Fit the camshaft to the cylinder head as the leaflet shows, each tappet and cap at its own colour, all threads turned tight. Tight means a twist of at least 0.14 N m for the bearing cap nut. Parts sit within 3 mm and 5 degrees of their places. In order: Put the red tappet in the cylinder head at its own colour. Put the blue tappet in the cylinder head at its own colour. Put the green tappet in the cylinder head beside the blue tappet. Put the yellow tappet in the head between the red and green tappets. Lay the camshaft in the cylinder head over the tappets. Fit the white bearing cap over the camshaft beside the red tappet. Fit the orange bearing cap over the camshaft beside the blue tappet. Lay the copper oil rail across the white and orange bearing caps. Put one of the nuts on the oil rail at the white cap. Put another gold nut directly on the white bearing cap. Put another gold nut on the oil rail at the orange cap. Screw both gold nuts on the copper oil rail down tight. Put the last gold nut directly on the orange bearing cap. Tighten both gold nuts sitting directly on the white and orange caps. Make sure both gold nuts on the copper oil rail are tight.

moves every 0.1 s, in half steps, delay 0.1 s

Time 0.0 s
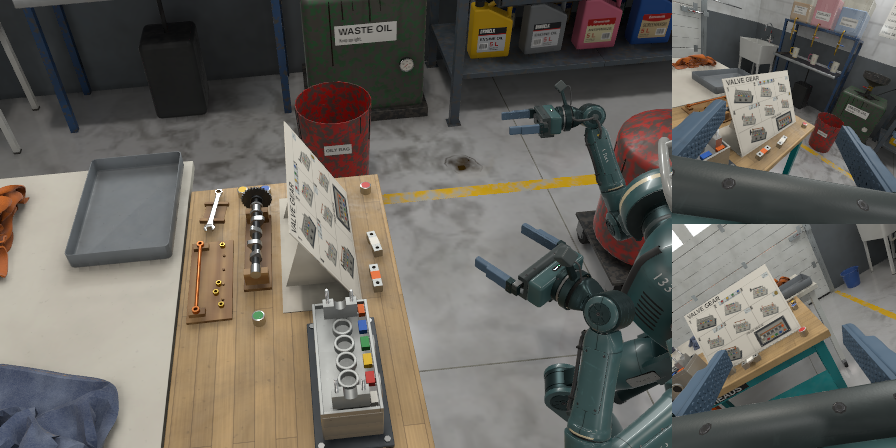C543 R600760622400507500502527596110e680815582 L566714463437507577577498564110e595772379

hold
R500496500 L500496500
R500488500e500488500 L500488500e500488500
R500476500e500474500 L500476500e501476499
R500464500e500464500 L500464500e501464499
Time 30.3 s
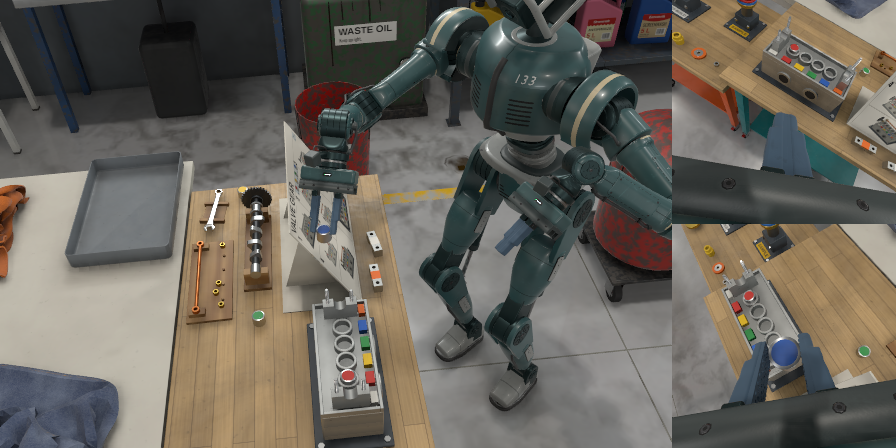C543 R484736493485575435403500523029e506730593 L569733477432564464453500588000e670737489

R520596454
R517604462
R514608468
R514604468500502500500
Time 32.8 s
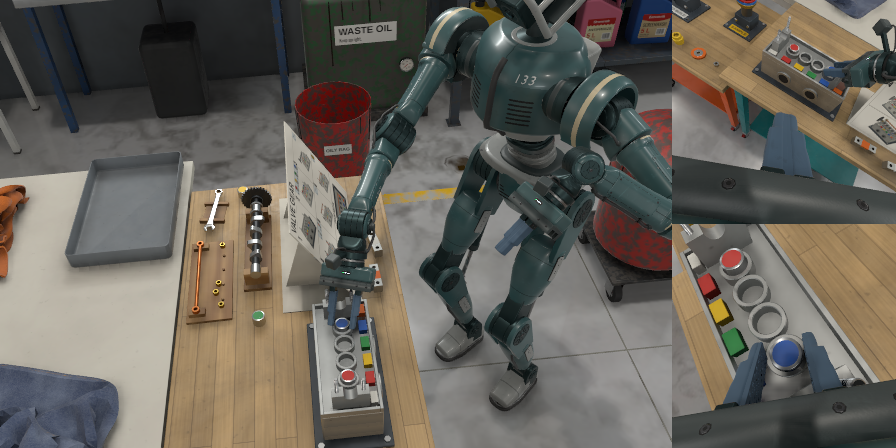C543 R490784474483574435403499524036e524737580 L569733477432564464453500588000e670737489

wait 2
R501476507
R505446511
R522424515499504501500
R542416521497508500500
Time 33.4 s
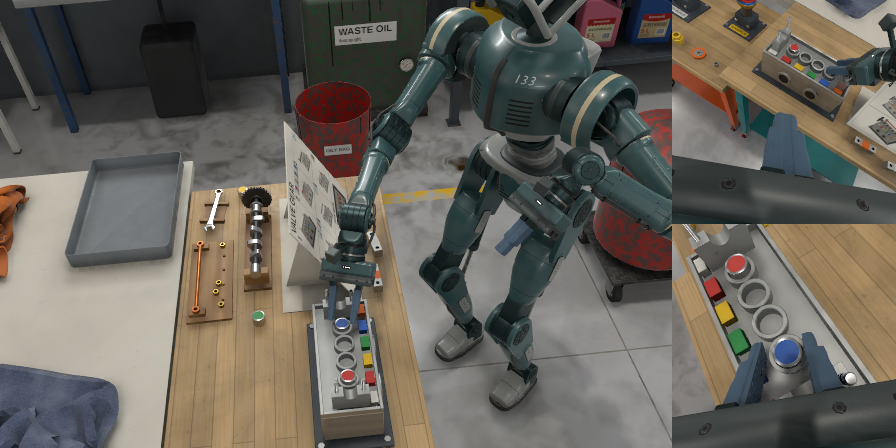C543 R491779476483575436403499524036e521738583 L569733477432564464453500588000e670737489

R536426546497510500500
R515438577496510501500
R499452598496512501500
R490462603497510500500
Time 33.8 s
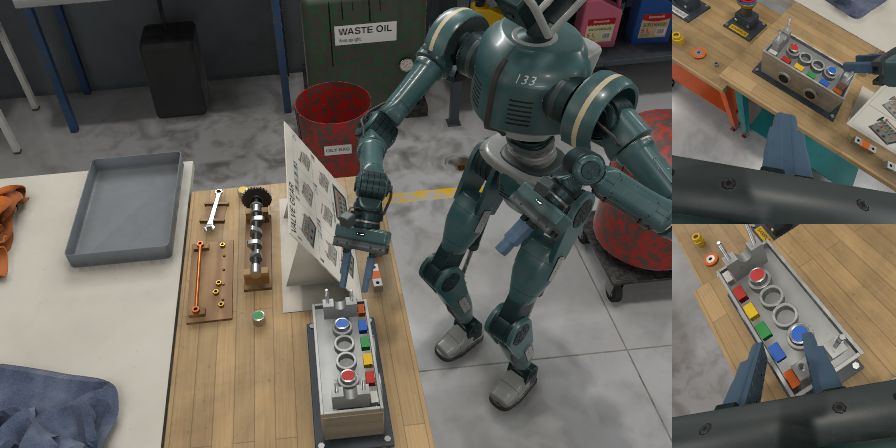C543 R497762488477572435405499532036e510746597 L569733477432564464453500588000e670737489

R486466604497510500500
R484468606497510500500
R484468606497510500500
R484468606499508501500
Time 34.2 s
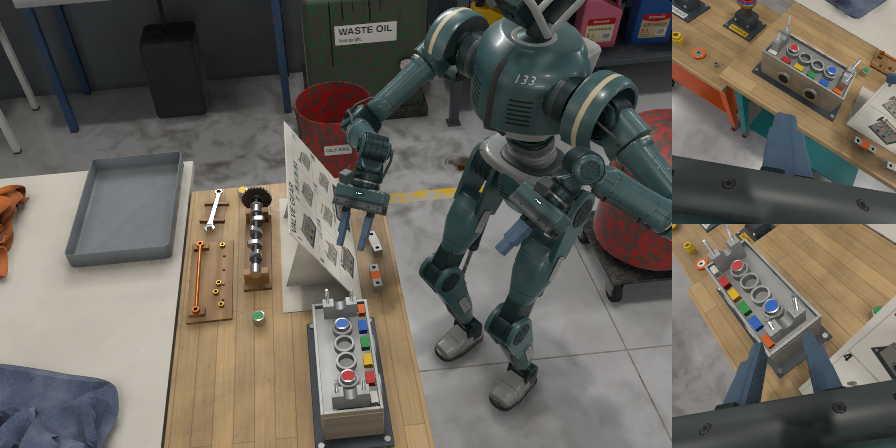C543 R495754511472570435408500539036e502750615 L569733477432564464453500588000e670737489

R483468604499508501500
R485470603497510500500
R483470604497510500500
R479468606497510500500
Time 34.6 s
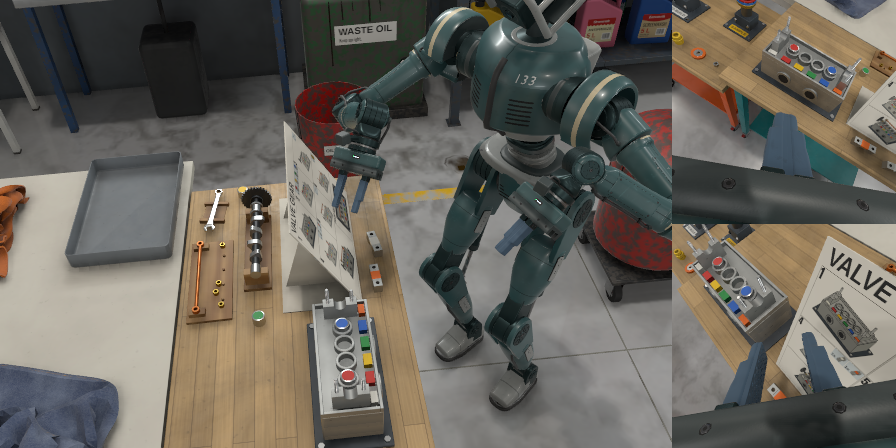C543 R493748531467569435410499544036e498751628 L569733477432564464453500588000e670737489

R475468604499510501500
R472470601499510501500
R468472600496508501500
R463472601496508501500e506484602
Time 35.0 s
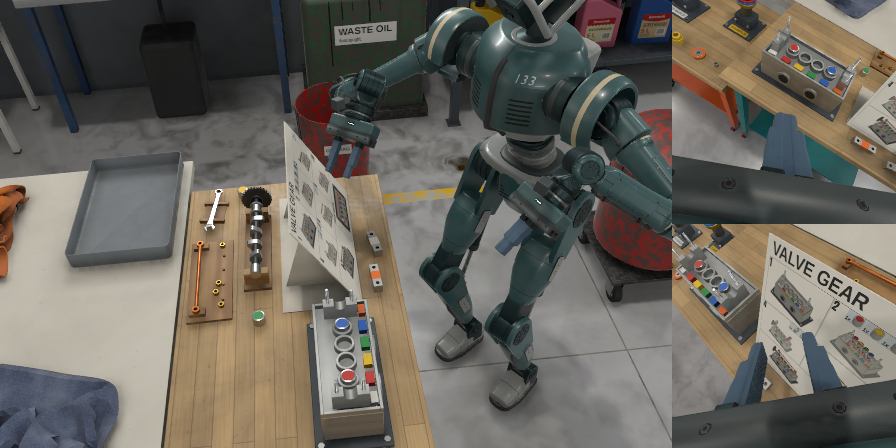C543 R489741553462567436414499551036e496749647 L569733477432564464453500588000e670737489

R462470602499510501500
R461472598499510501500
R467476581499508501500
R476482562499506501500
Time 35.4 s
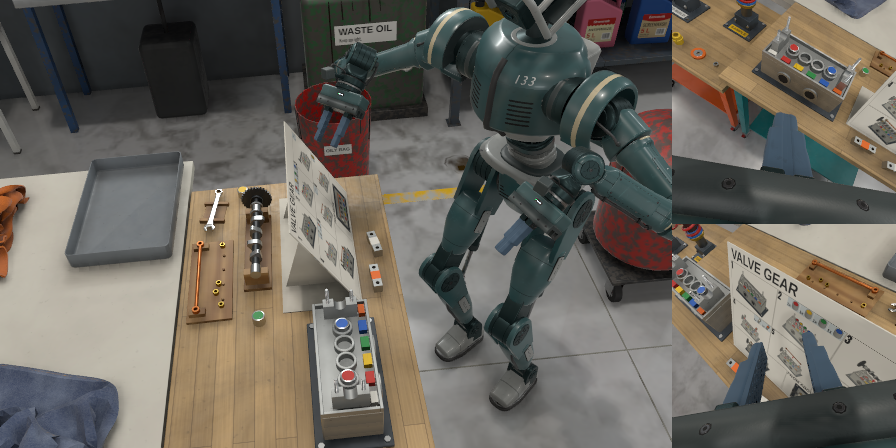C543 R481735577456565438418500557036e500742674 L569733477432564464453500588000e670737489

R486490532
hold
R497500500
hold
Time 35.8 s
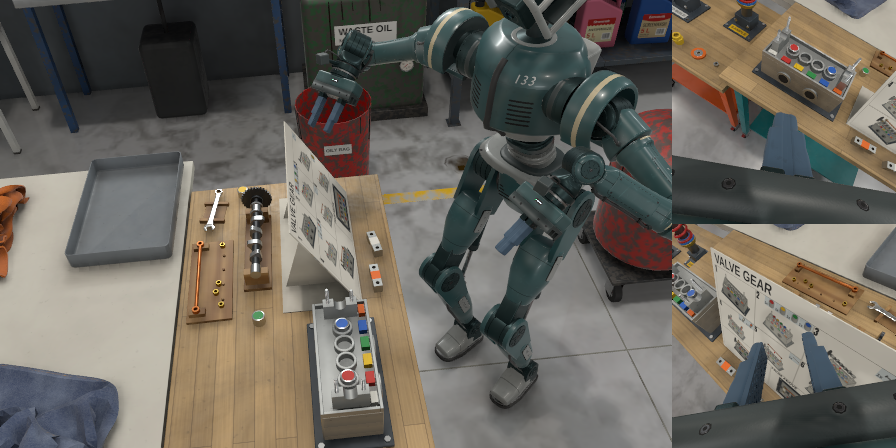C543 R479733583455564438419500558036e501740679 L569733477432564464453500588000e670737489

hold
hold
B502501499
B507506495
B514512489
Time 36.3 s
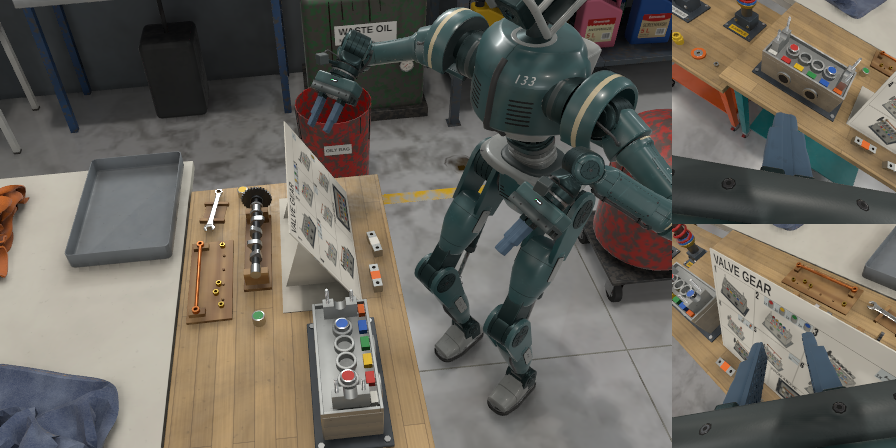C543 R478733583455564438419500559036e501740678 L569733477432564464453500588000e669737487

B521518482
B529523477
B534527473
B538530470
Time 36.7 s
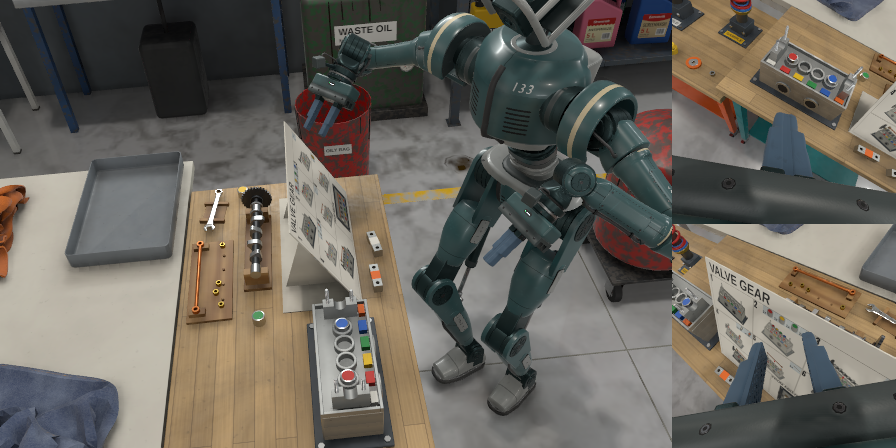C543 R475733578451564441423500563036e503740671 L559733466430564468458500591000e658737469

B541532467
B543534466
B543534466
B542533467
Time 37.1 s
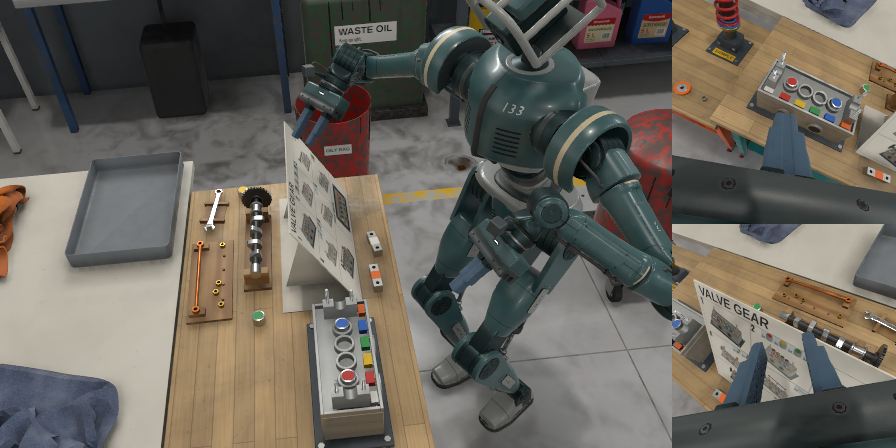C543 R468733570446564445428500570036e505740662 L543733452428564474466500594000e644737449

B540531469
B535528472
B530524476
B524519481
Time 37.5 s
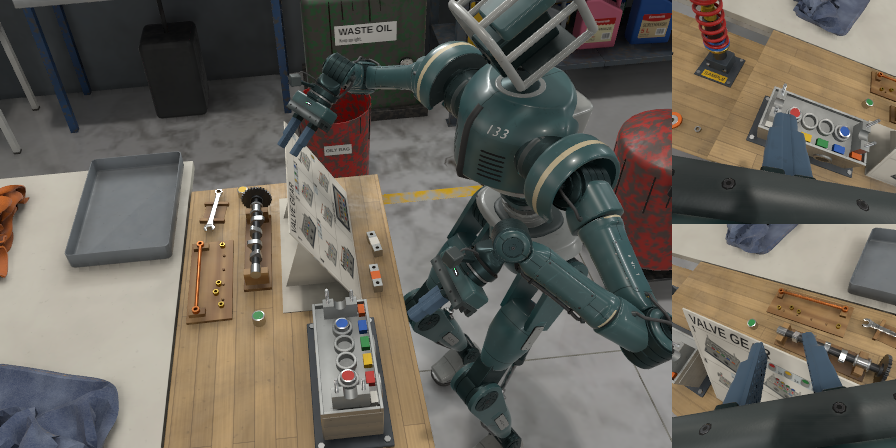C543 R460733562442564451435500576036e505740650 L523733437426565481475500597000e624737425

B517514487
B509507493
hold
hold
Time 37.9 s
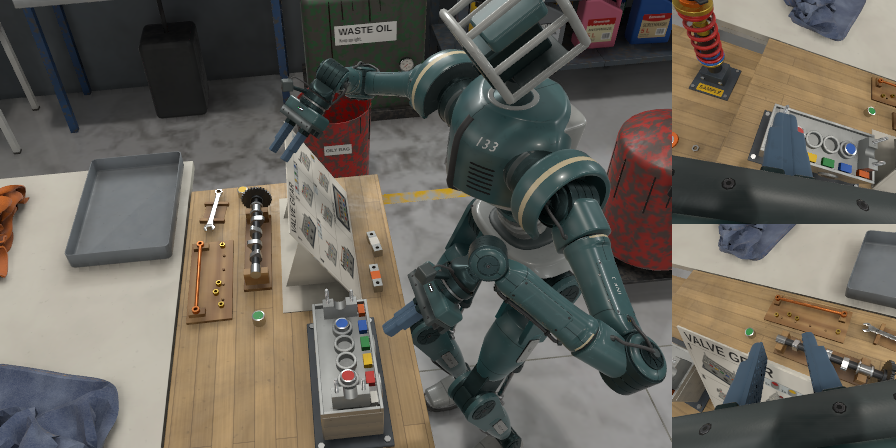C543 R456733558439564453439499579036e505740645 L514733431425565485480500598000e614737415

hold
hold
hold
hold
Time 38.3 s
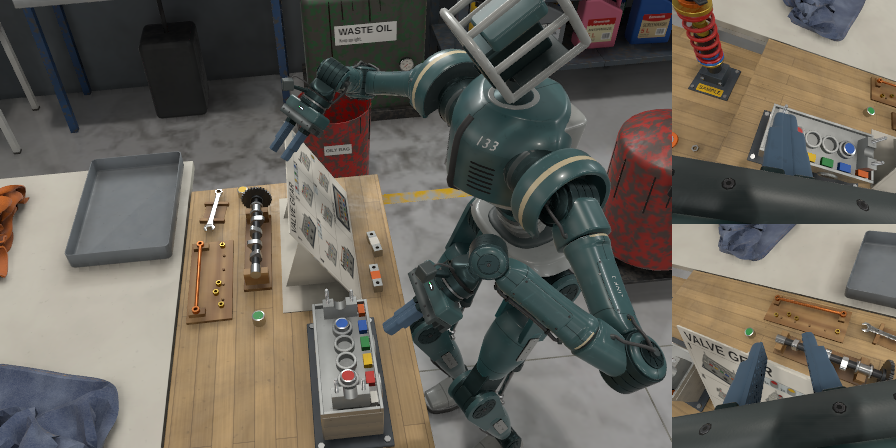C543 R457733559439564453438500579036e505740645 L514733432425564485480500598000e614737415

L473514515500508500540
L444530528500518500540
L421540539500524500540
L411546546500528500540
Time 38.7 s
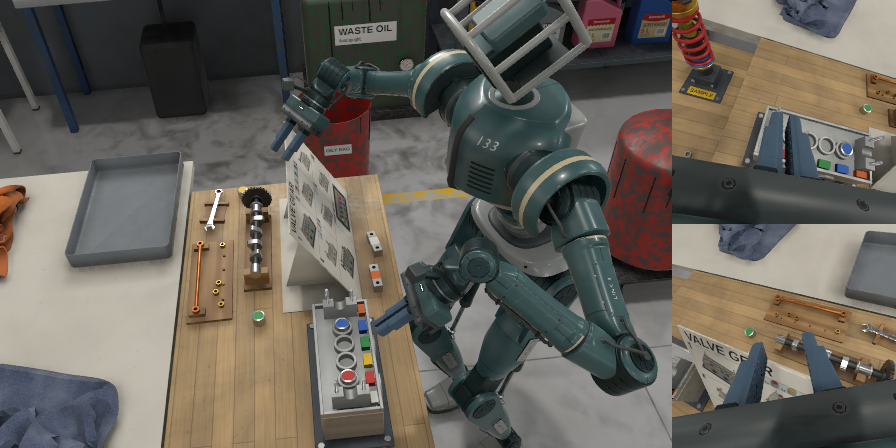C543 R457733559439564453439499579036e505740645 L507737436424565491488500599014e605742416

L410548550500530500540
L411550554500530500500
L415550556500530500500
L416550560500530500500
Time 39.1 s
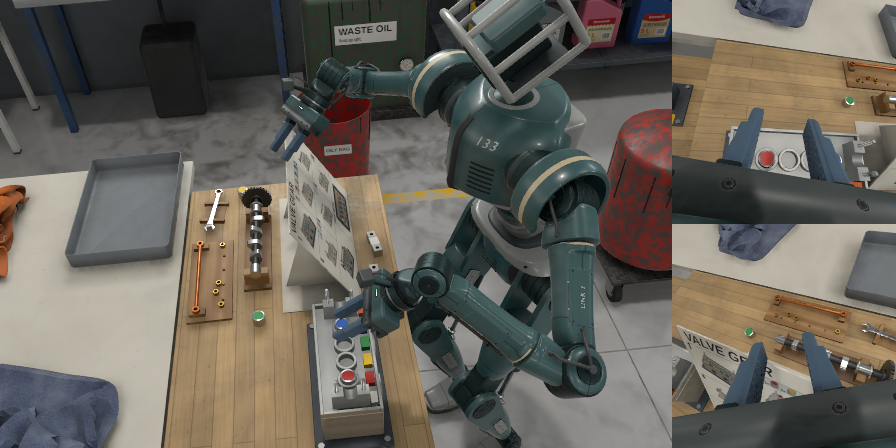C543 R456733559439564453439499579036e505740645 L487747447424565508510500600050e588750421

L419550563500528500500
L422552566500528500500
L426552567500530500500
L426552567500530500500
